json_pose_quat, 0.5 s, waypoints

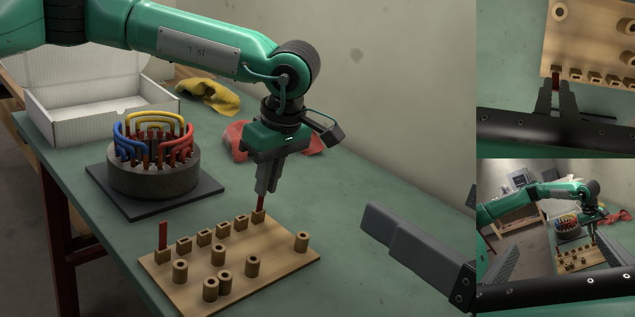R 467 -247 316, 16 99 -7, 98 -16 -12, 110. L 653 95 86, -1 8 -100, -100 3 1, 11. Camera 170 -353 496, 59 64 -48, 76 -64 9
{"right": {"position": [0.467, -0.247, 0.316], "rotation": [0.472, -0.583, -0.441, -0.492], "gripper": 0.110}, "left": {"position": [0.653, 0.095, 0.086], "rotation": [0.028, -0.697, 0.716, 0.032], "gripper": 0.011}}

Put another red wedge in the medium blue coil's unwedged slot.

{"left": {"position": [0.653, 0.096, 0.159], "rotation": [0.028, -0.696, 0.716, 0.030], "gripper": 0.000}}
